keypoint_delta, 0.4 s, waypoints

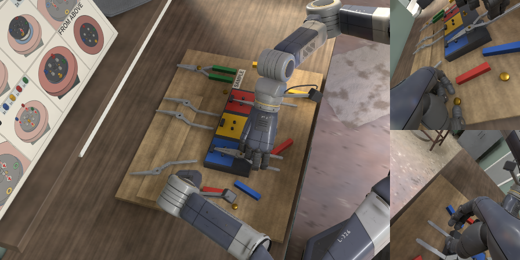R 111 1027 751, -7 100 2, -28 0 -96, 18, tips 15 30 124, 24 63 125, 7 63 125, -10 40 66, -21 39 59. L -55 1083 668, 0 100 0, -6 0 -100, 12, tips 17 -28 106, 18 -66 108, 6 -43 74, -10 -40 66, -22 -39 60. Base. Camera 1094, -4 77 64, 100 5 0

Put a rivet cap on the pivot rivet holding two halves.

R500500500501501504499501496t500499501i500500500m500500500r500500499l499500500 L501502500499501507498501494t500495500i500505500m500500500r500499500l501500500 B500500500
